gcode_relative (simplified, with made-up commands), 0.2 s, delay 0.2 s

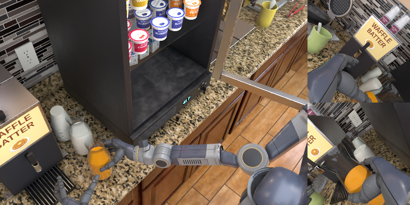R 601 336 104, 32 91 -28, 94 -33 0, 77, tips 15 3 125, 21 95 126, 4 95 125, -13 94 122, -27 90 109. L 554 449 177, 74 -66 -14, -67 -74 0, 96, tips 15 12 123, 21 -106 124, 4 -106 125, -13 -107 122, -28 -104 102. Camera 118 587 1051, 43 -48 -77, -73 -69 2

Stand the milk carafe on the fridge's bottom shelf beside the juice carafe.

T1 G91 G1 X-22.4 Y-9.4 Z0.9 A-0.3 B0.3 C-3.1 S62.3
T1 M100 (little) 0.4 -1.1 -0.2
T2 G91 G1 X10.5 Y-9.9 Z-4.9 A0.0 B-0.4 C1.8 S96.0
